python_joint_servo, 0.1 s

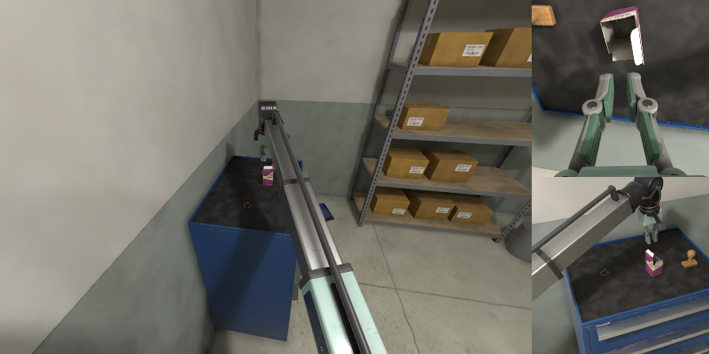R joints -21 108 215 265 2 -99 -71, 914 342 1047, 15 9 -98, -99 -3 -15, 14. Torso joints 483. Base. Camera 43 185 1495, 83 14 -54, 17 -99 0
arm.servo_j([-0.370, 1.893, 0.215, 0.265, 0.030, -1.722, -1.235])
arm.gripper.move(0.014)
torso.move(0.483)
base.move(0.000, 0.000, 0.000)

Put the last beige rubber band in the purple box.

arm.servo_j([-0.395, 1.891, 0.175, 0.224, 0.071, -1.634, -0.898])
